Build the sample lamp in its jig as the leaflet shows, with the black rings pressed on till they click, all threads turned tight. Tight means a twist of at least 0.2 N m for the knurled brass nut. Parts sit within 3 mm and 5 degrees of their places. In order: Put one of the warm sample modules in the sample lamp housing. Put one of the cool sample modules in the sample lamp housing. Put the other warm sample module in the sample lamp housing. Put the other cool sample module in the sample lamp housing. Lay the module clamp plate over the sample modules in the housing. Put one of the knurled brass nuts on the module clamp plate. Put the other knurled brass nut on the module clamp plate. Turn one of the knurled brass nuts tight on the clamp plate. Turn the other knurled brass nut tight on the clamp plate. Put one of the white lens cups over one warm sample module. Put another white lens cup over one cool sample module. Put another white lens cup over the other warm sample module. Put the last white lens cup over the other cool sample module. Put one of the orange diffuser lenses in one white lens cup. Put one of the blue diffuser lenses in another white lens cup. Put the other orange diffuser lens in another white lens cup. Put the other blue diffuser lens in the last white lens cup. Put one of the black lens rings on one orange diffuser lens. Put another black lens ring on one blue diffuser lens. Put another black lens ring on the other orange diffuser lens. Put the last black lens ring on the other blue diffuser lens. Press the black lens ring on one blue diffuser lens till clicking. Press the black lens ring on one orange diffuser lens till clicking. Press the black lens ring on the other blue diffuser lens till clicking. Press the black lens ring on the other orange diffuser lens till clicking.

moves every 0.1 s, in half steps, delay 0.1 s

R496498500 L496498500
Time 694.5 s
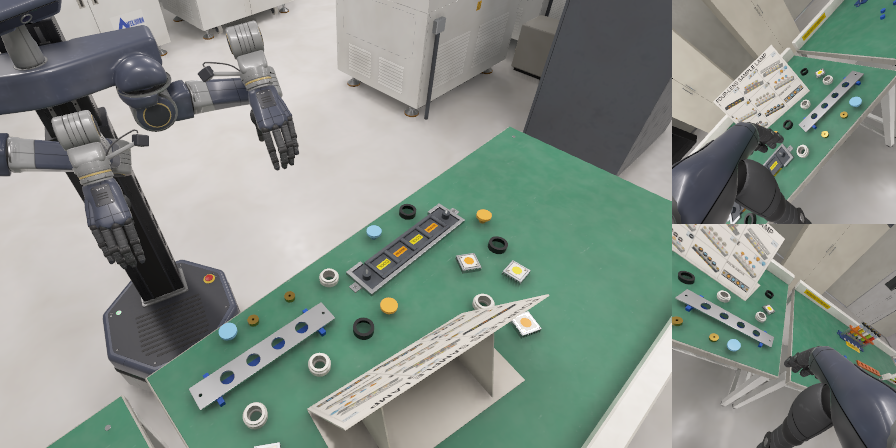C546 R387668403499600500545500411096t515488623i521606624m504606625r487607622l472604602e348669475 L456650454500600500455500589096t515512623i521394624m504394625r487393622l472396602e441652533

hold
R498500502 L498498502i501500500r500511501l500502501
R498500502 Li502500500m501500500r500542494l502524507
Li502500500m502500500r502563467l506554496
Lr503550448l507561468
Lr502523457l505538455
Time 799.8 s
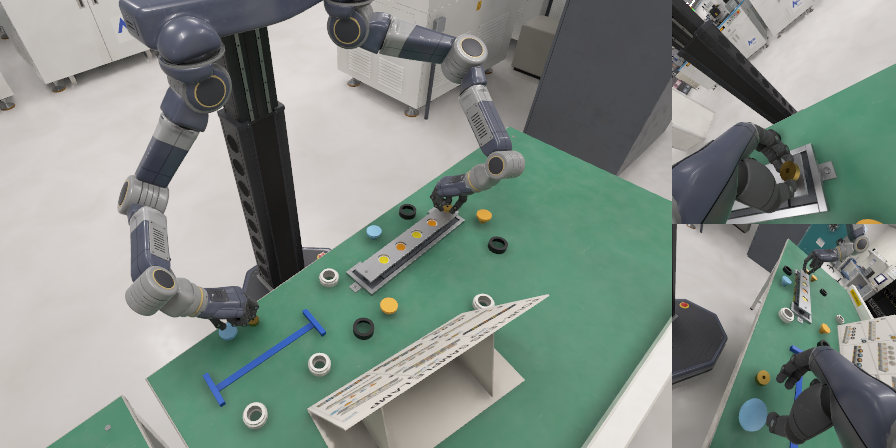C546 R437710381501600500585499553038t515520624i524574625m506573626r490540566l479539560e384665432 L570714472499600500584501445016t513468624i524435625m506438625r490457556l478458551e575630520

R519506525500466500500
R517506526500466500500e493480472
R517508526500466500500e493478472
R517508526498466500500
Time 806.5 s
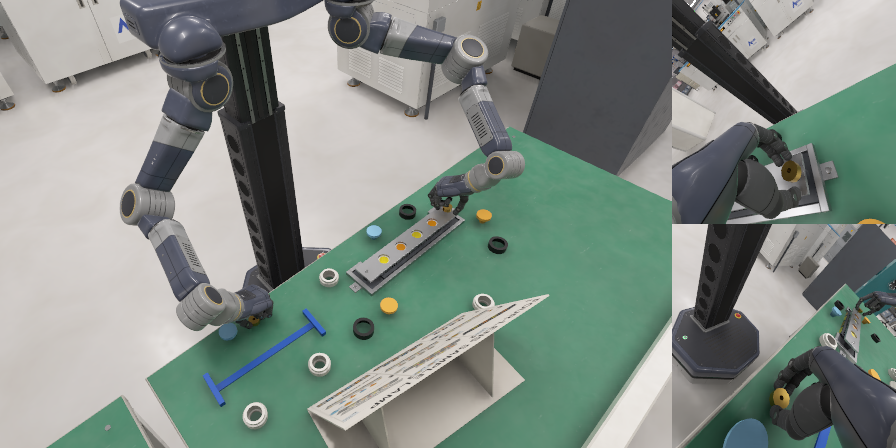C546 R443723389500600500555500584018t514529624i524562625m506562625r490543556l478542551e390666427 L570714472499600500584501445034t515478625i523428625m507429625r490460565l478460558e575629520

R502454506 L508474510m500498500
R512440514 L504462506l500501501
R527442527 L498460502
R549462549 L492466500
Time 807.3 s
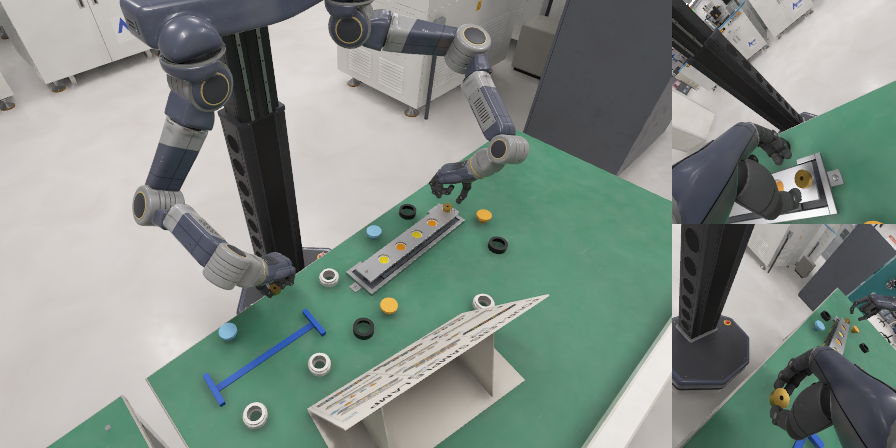C546 R461709405499600499560501580018t514529624i524562625m506562625r490543556l478542551e395672434 L570704473500600500584500445038t515480625i524426625m507427625r490460566l478461560e576625523

R576500572500534498500e540534565
R574498572502534500500t502518495e542530569
R576498570500536500500t502519494i498490496e536522563 L498498500
R580498566500536498500m500491496e523514543
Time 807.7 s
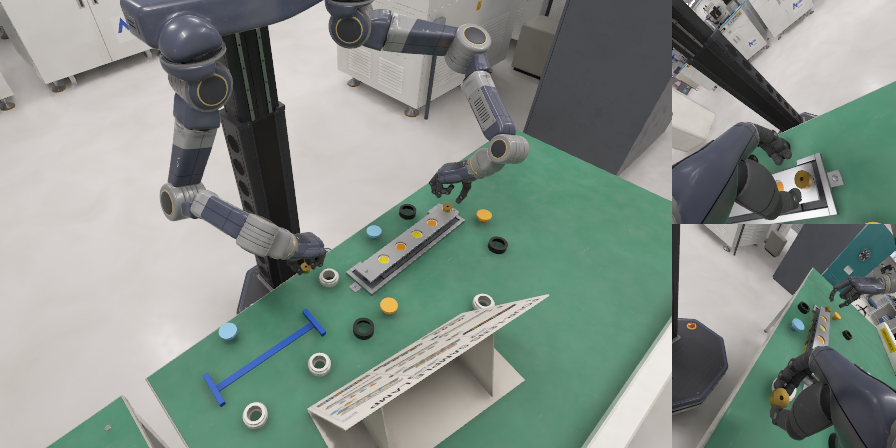C546 R478709421499600500579501562018t515529624i524562625m506562625r490543556l478542551e404679449 L570704473500600500584500445038t515480625i524426625m507427625r490460566l478461560e576625523

R578496554500532498500e525510525
R569496526500518498500i499490497e561516534
R560498502500506498500e612520565
R558502494500502500500e640510584
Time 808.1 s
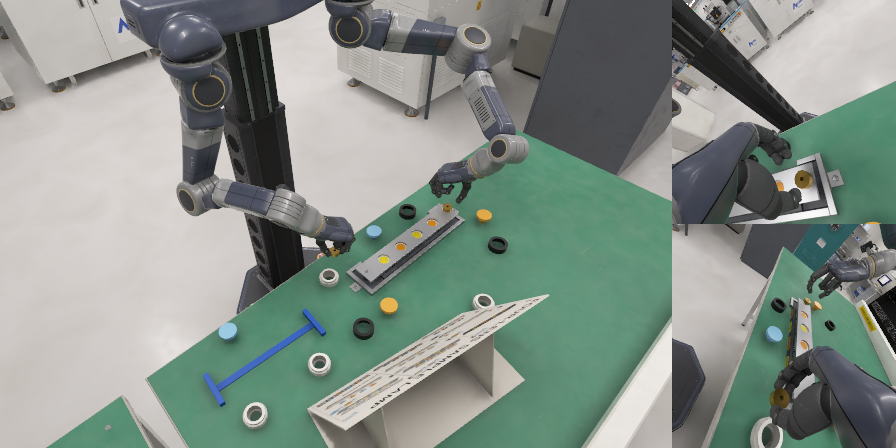C546 R495708429500600499589500546018t515529624i524562625m506562625r490543556l478542551e418682458 L570704473500600500584500445038t515480625i524426625m507427625r490460566l478461560e576625523

R560504482e650490570
R561502460e641478532
R549506461e602478505
R533514469
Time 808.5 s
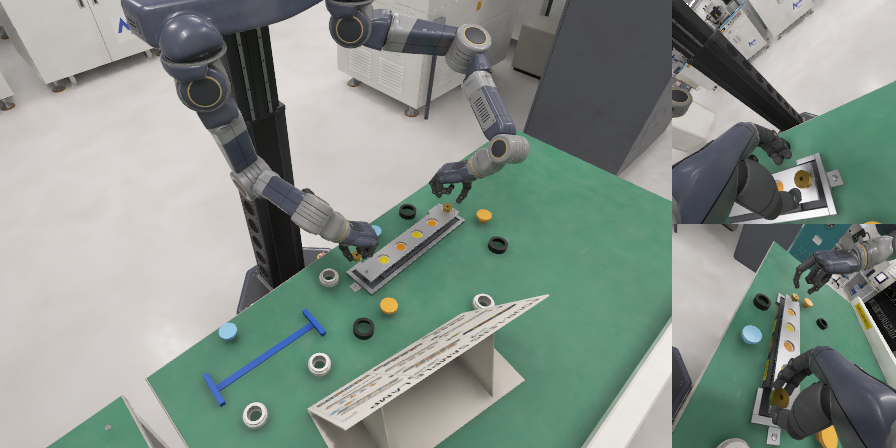C546 R508710423500600500589500545018t515529624i524562625m506562625r490543556l478542551e447679467 L570704473500600500584500445038t515480625i524426625m507427625r490460566l478461560e576625523

R516512484
hold
hold
hold
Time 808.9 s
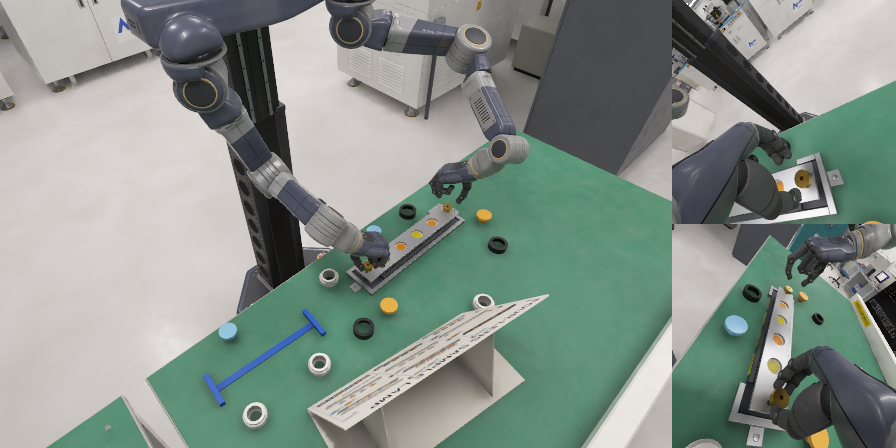C546 R512712420500600500589500546018t515529624i524562625m506562625r490543556l478542551e450678467 L570704473500600500584500445038t515480625i524426625m507427625r490460566l478461560e576625523

hold
hold
L496500498
R494500500
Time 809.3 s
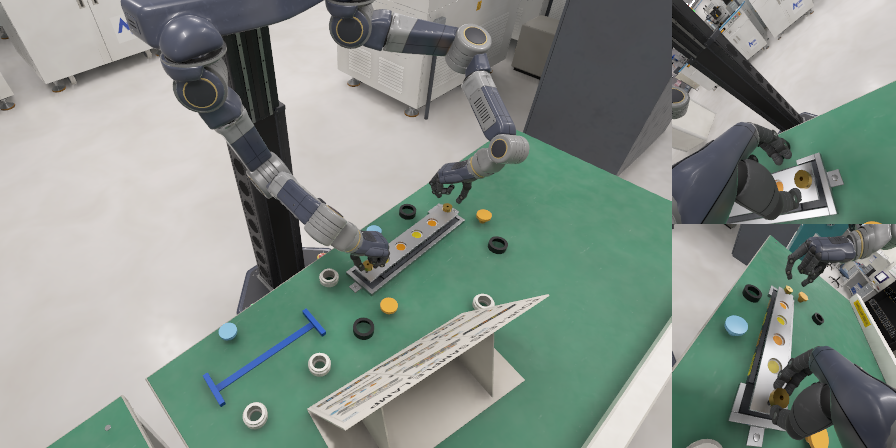C546 R512712420500600500589500545018t515529624i524562625m506562625r490543556l478542551e450678467 L570704473500600500584500445038t515480625i524426625m507427625r490460566l478461560e576625523

L496498498
R496500500
hold
hold
R496500500
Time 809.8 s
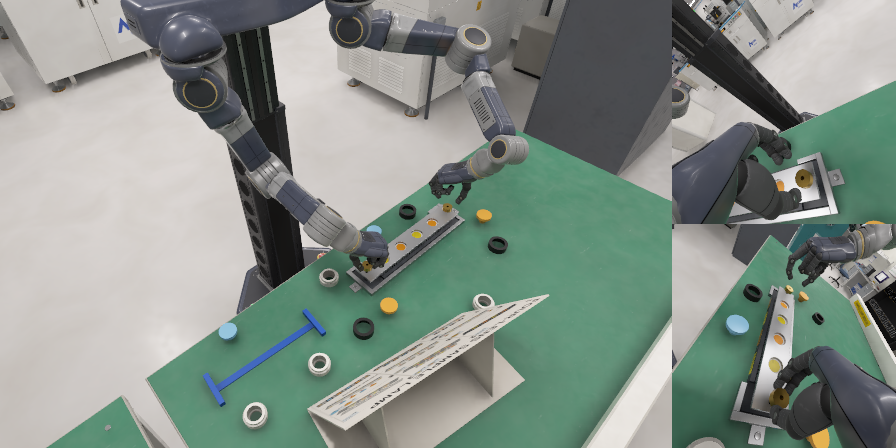C546 R511712420500600500589500545018t515529624i524562625m506562625r490543556l478542551e449678467 L569704473500600500584500445038t515480625i524426625m507427625r490460566l478461560e576625523

R496504500t503519494
R496506500
R496506500
R498508500
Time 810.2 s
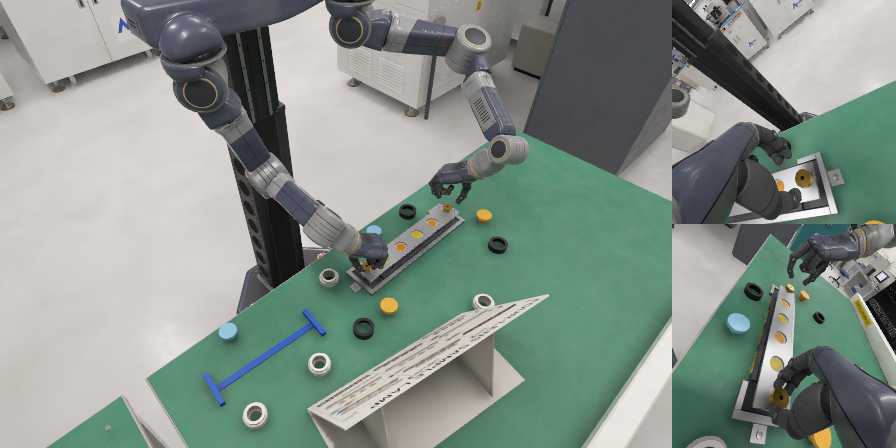C546 R511713420500600500589500545018t515529624i524562625m506562625r490543556l478542551e449678467 L569704473500600500584500445038t515480625i524426625m507427625r490460566l478461560e576625523

R498508502
R498506502
R498508500
hold
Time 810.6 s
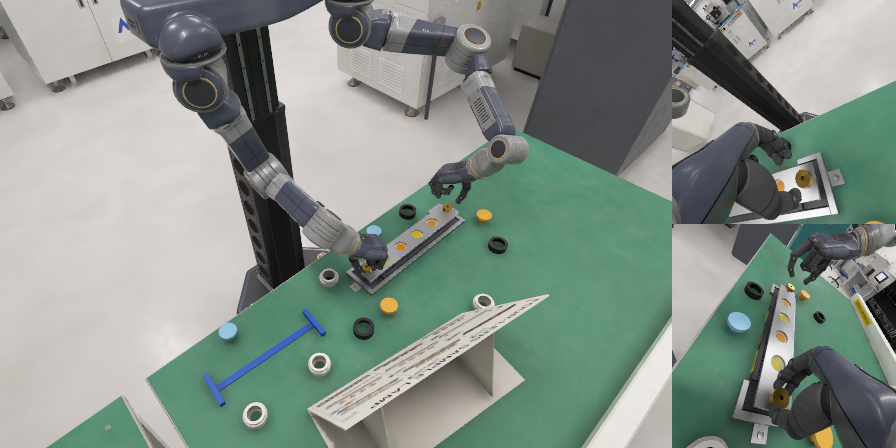C546 R511714420500600500589500545017t515529624i524561625m506561625r490543556l478542551e448678467 L569704473500600500584500445038t515480625i524426625m507427625r490460566l478461560e576625523

hold
R498504502
R498500502
R500500504
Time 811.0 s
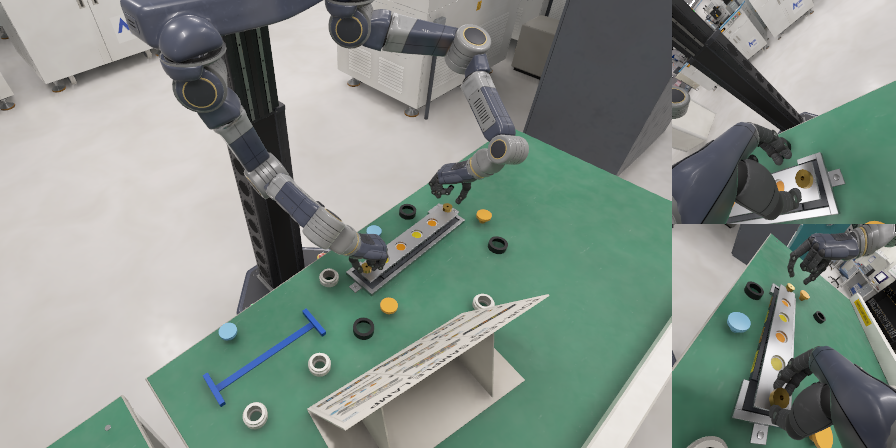C546 R511714420500600500589500545017t515529624i524561625m506562625r490543556l478542551e448679467 L569704473500600500584500445038t515480625i524426625m507427625r490460566l478461560e576625523

R502500504
hold
hold
R498502502
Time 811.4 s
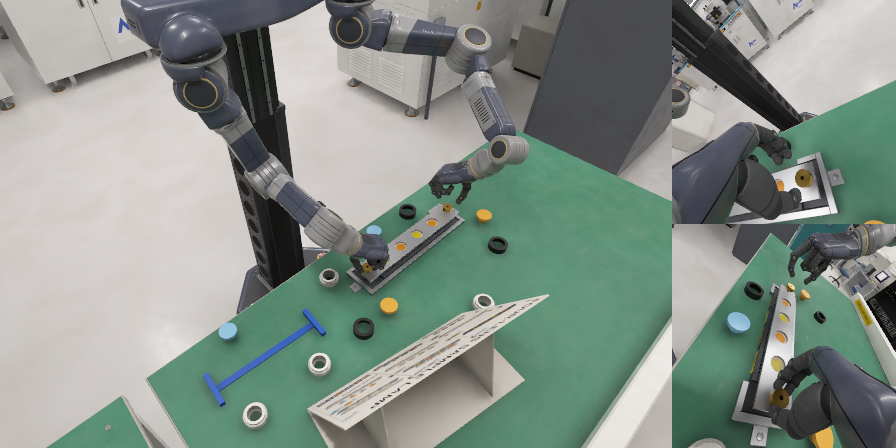C546 R511714420500600500589500545018t516529624i524561625m506562625r490543556l478542551e448679467 L569704473500600500584500445038t515480625i524426625m507427625r490460566l478461560e576625523

R498506502
hold
Rt502520493m500492497
R498504502
hold
R498502502502502500500 L498500500500498500500
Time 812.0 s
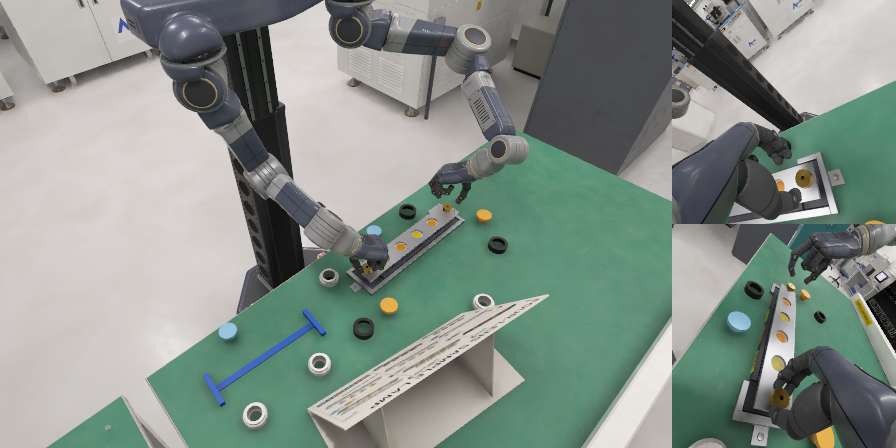C546 R511715420500600500589500545018t515529624i524561625m506562625r490543556l478542551e448679467 L569704473500600500584500445038t515480625i524426625m507427625r490460566l478461560e576625523

R498502502502516500500 L498506502500490500500e500500500
R498504502500532500500 L496510502500482500500
R496504502500548500500e438514512 L496508502500480500500
R496504504500562500500 L498504502500478500500
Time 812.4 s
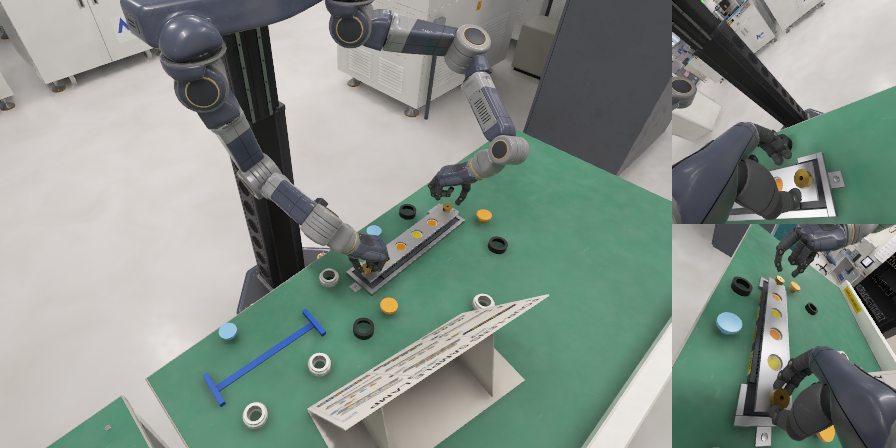C546 R511715420500600500597500524017t514529623i524561625m506562625r490543556l478542551e440680468 L569706473500600500589500455038t515480625i524426625m507427625r490460566l478461560e576626525

R496504502500568502500 L500502502500478500500
R498502500500564500500 L498502500500480500500
R498502500500558498500e412500426 L496504500500482498500
R498502502500558498500 L496502500500482498500
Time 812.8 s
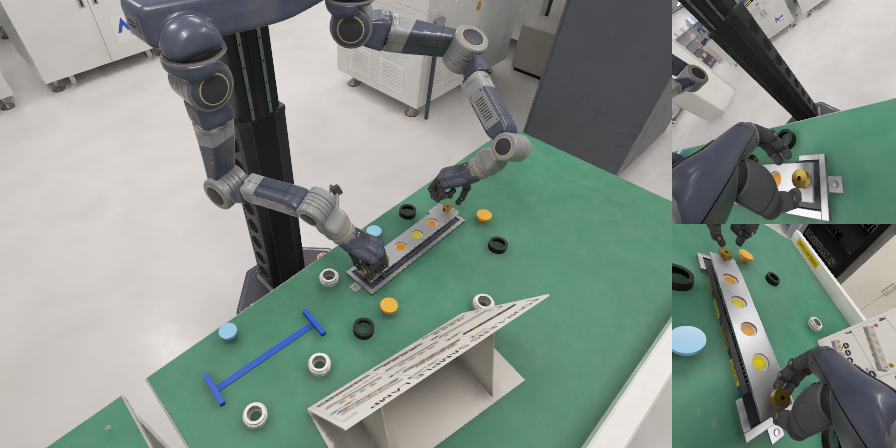C546 R511715420500600500597500477017t513529623i524561625m506563625r490543556l478542551e418682457 L569707473500600500595500470038t515480625i524426625m507427625r490460566l478461560e576628528

R498502502500568500500e482498489 L498502500500478500500
R498502502500580500500 L500504500500474500500
R498502502500590500500 L500506502500472500500e498504518
R498504502500594500500t505519494i497490496 L498506502498470500500
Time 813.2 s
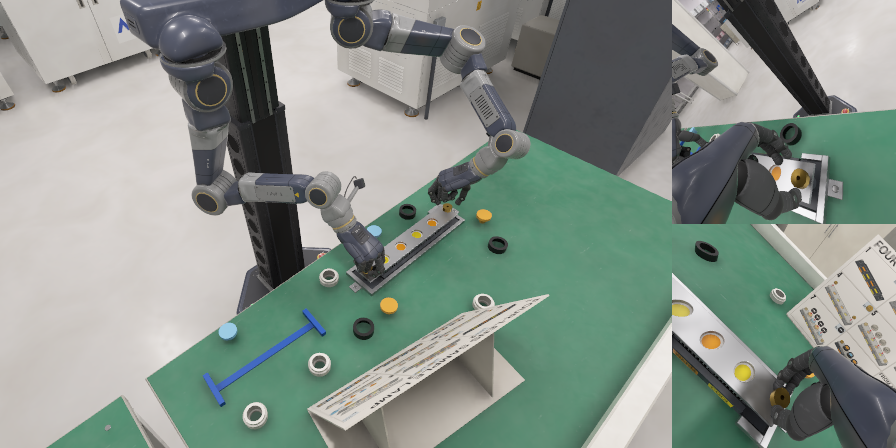C546 R511715420500600500568500427017t514530623i524561625m506563625r490543556l478542551e419682457 L569708473500600500599500488038t515480625i524426625m507427625r490460566l478461560e575629532

R498502502500598500500 L498502500498478500500
R498502502500598500500 L498500500500490500500
R498502502502598502500
R498502502502598502500
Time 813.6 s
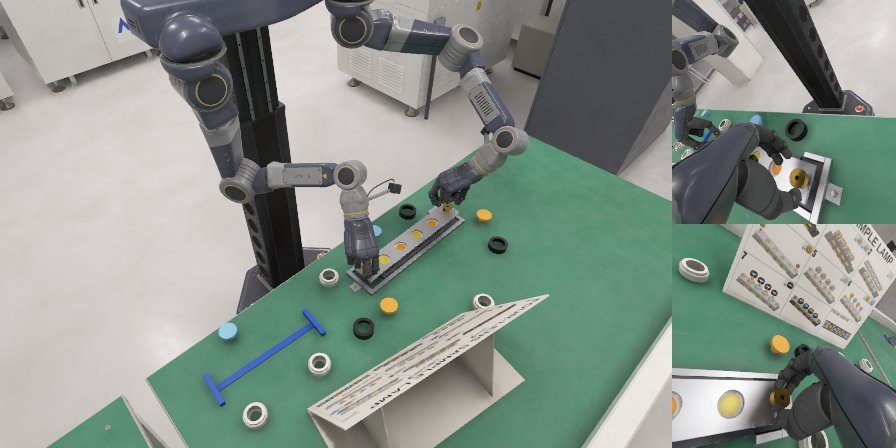C546 R511715420500600500501500400018t515530623i523562625m506563625r490543556l478542551e437681470 L569708473500600500600500499038t515480625i524426625m507427625r490460566l478461560e575630535

R498502502500572500500e583470548
R498502504498532500500
hold
hold
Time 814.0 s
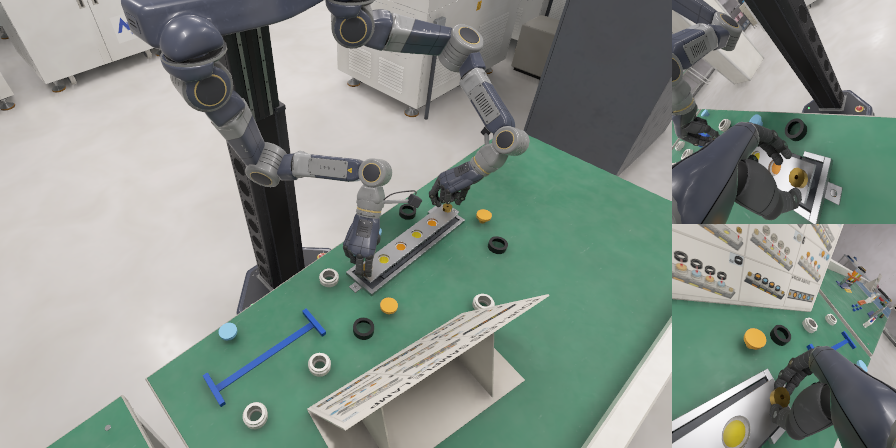C546 R511715420500600499469499405018t516530623i523563625m506563625r490543556l478542551e447677476 L569709473500600500600500499038t515480625i524426625m507427625r490460566l478461560e575630535

R498502502
hold
L498498502
L498498504
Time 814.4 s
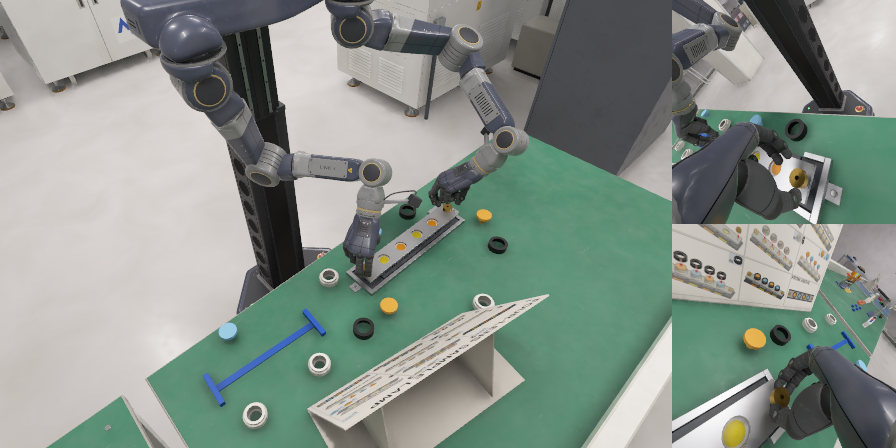C546 R511715420500600499469499405018t516530623i523563625m506563625r490543556l478542551e447677476 L569708473500600500600500499038t515480625i524426625m507427625r490460566l478461560e575630535

hold
Rt502518494i498488496
hold
hold
R498498500
hold
hold
hold
Rt501518494
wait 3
Rt501516495i498489497 L500512500t500499500i500501500m500501500
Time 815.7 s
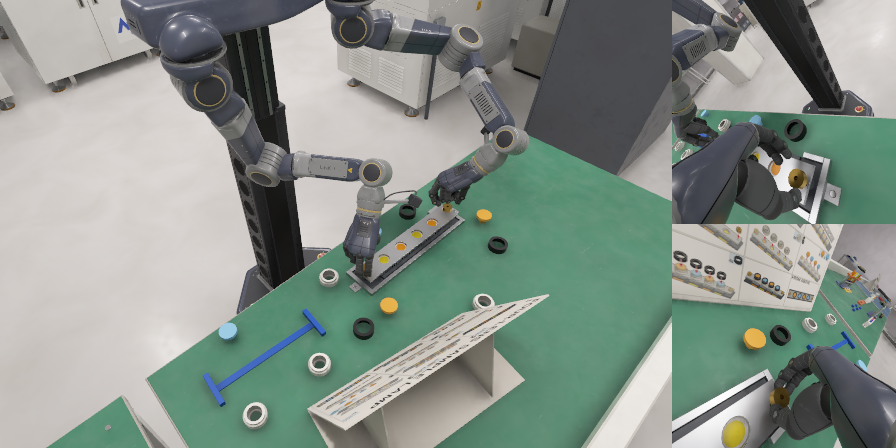C546 R511715420500600500469500405018t516530623i524563625m506563625r490543556l478542551e447677476 L569708473500600500600500499038t515480625i524426625m507427625r490460566l478461560e575630536

R498500500500498500500t500507498i499495499m500496499 L502524500
R498500500500484500500t500499500i500501500m500501500 L500528500
R498502500502466500500t500498500i500502500m500502500 L498524500500498500500t500498500
R498504500502436500500t500498500i500503500m500503500 L498514500500486500500t500499500i500501500
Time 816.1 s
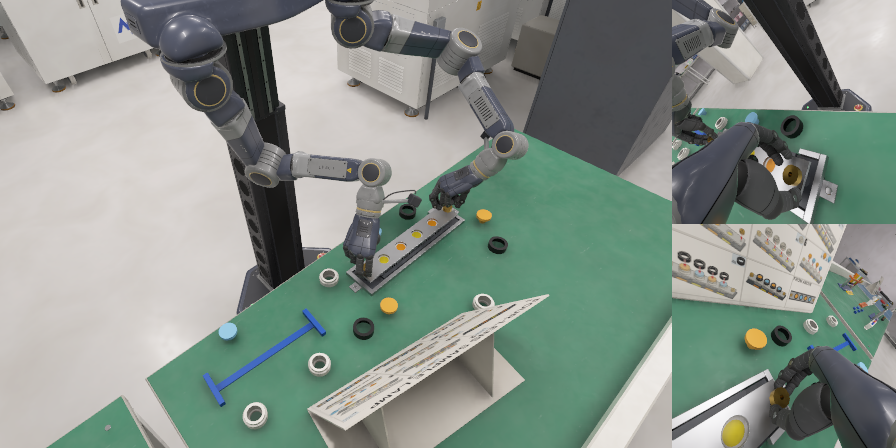C546 R511715420500600500478500403020t515529624i524564625m505564625r490543556l478542551e443679474 L570714473500600500600500499036t515479625i524427625m507428625r490460566l478461560e574633534

R498502500500408500500t500497500i500504500m500503500 L498504500500466498500e495506530
R496498500500394498500t500494500i500506500m500506500r500498502l500499501 L496500500500436498500
R496498500500394498500t500494501r500498506l501498505 L496498502500410500500e476512587
R496498500500400498500t500496501i500503500m501504500r500500505l501497505 L498498502498406500500
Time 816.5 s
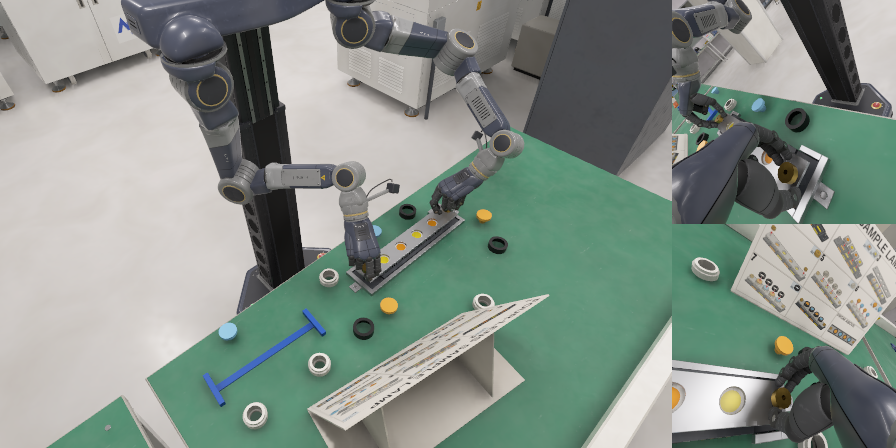C546 R511715420499600500545501411030t516524624i524569625m506569625r490541557l478542552e422682460 L570715473500600500594500535035t515478625i524428625m507428625r490460566l478461560e571635547

R498498500500408498500t500499501r500500503l500499504 L498498500498412500500e466506583
R498498498500416498500i500501500r500500502l500500503 L498498500500418500500
R498498498500422500500r500500502l500500502 L498498500500424500500
R496500498500426500500r500500502 L498500500500428500500e481484547
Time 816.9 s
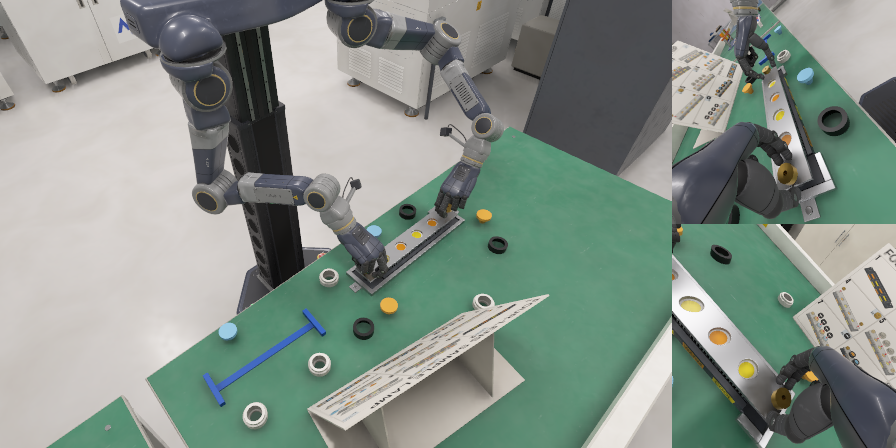C546 R511715420499600500592501460035t515522625i524571625m506572625r490541562l478540557e418682458 L570715473500600501552499585035t515478625i524428625m507428625r490460566l478461560e564636563

R496500498500432498500r500500502l501500501 L498500500500432500500
R498500498500436498500r500500502l501500501 L498498502500438500500e495476524
R498500498500438500500r500500502 L496498500498442500500e477510527
R498500500500440500500l500499501 L494498498498444500500e457546527
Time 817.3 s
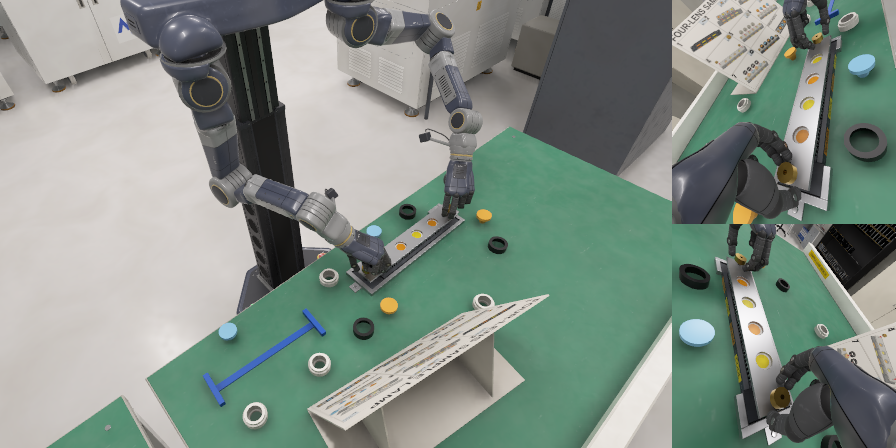C546 R511715420500600500599500510035t516522625i524572625m506572625r490541565l479540559e434682465 L570715473500600501505499600035t515478625i524428625m507428625r490460566l478461560e561633569

R498498500500438500500r500499501 L496498500500442500500
R498498500498436500500 L498498500502438498500
R498498500498434500500 L500498498502434498500
R496500498500424500500 L500500500500424500500
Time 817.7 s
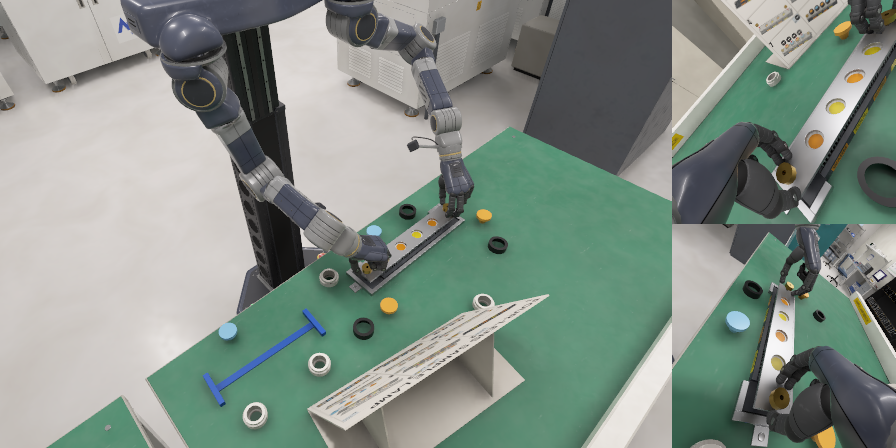C546 R512715420500600500583500555035t516522625i524572625m506572625r490540566l478539559e451678462 L569715473499600500460500592035t515478625i524428625m507428625r490460566l478461560e544652573

R498500498500410500500 L500500502502412500500e391610451
R498498498500424500500 L500498500502424498500e435574450
R498498498500452500500 L498498500502452498500e481532467
R498500502500468500500 L498500502502470500500e501512478
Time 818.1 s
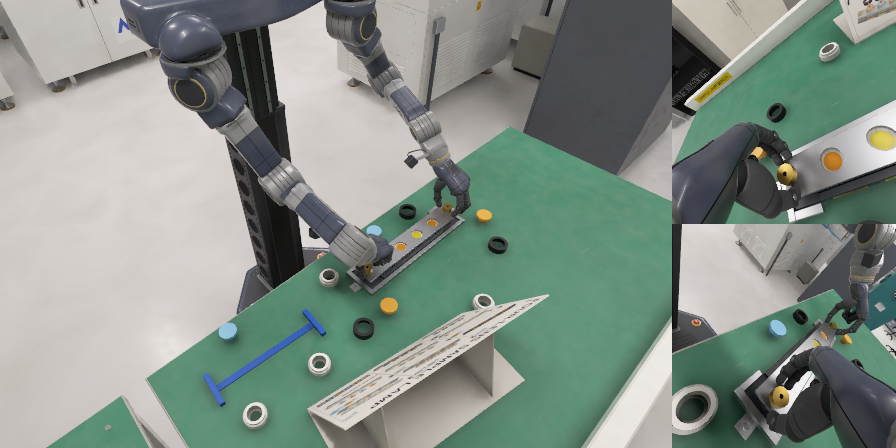C546 R511715420500600500540499592035t516522625i524572625m506572625r490540566l478539560e461673453 L570715473500600499417500556035t515478625i524428625m507428625r490460566l478461560e529668564

R498498502500474500500 L496500502502474500500e505508480
R498498500498474500500e503496478 L496500502502474500500e507508480
R500498500498474500500e487504462 L496500500500474500500
R498500500500474500500e473508447 L496500500500474500500e489518474
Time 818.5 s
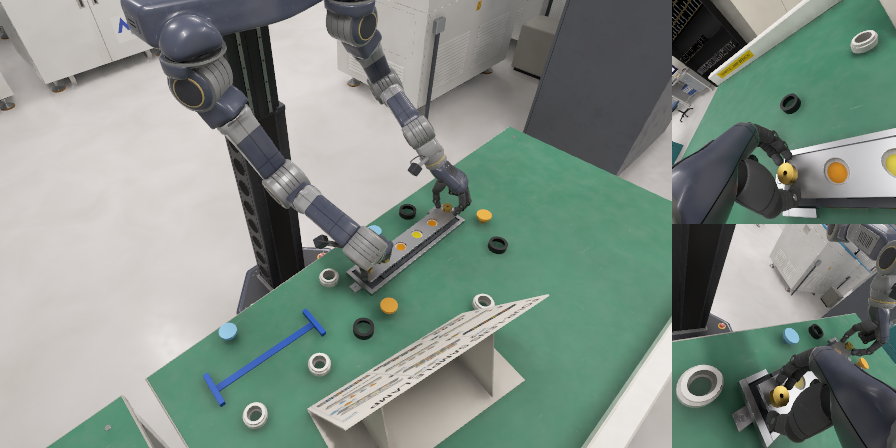C546 R512715420500600500519500598035t516522625i524572625m506572625r490540566l478539560e461673448 L570715473500600500407500538035t515478625i524428625m507428625r490460566l478461560e529670560

R496500502502474500500e470504443 L498500500502474500500
R496500502500468500500e476496441 L498500500502470500500
R498500502500460500500e482488436 L498498500500464498500
R498500502500458500500e490482438 L498498500500460498500
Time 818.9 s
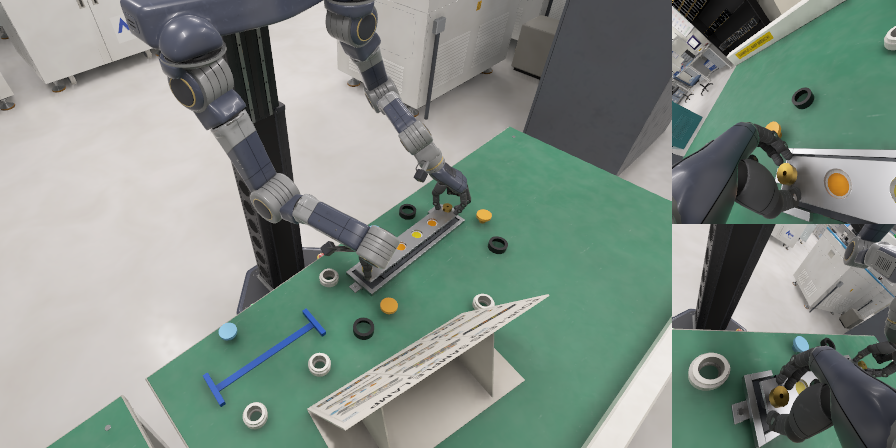C546 R512715420500600500496500600035t516522625i524572625m506572625r490540566l478539559e456672435 L570715473500600500401500516035t515478625i524428625m507428625r490460566l478461560e524675552

R498500500500458500500e496478444 L498500500500458500500
R498500500500458500500t499503500i500498500m500497500e503474448 L498500500500458500500t500498500i500502500m500502500
R496500500502456500500t500505499m500498499e509472454 L498500502502458500500t500495499i499502500e470518443
R498498502502452500500t500502500m500498500e513468458 L496500504502456500500t500498500m500501500e513504458
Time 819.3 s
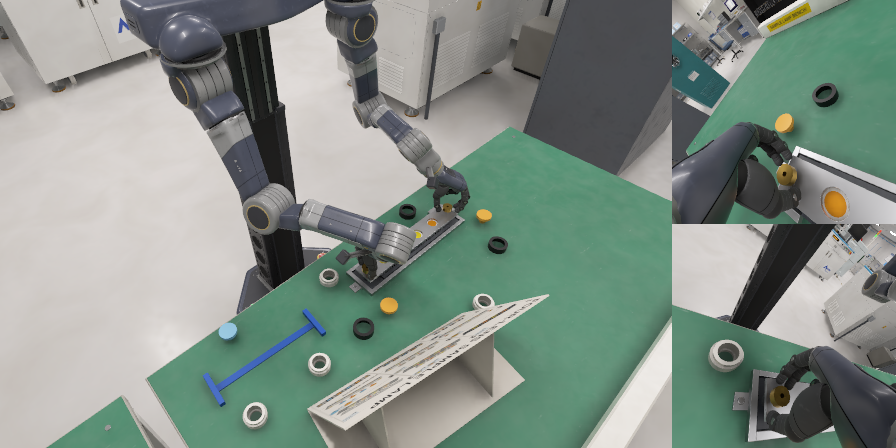C546 R511715420500600500464500593032t515523625i524571625m506570625r490540566l478539559e456667423 L570715473500600500401500483033t515477625i524429625m507429625r490460566l478461560e515681539

R498498502500452500500i500499500e517466462 L496500504500454500500t500495499i500503500m500502500
R498500500500452500500e519466467 L500498502500452500500t500501500i500501500m500501500
R498500500500462500500 L500498500500462500500
R498498500500482500500 Li500499500
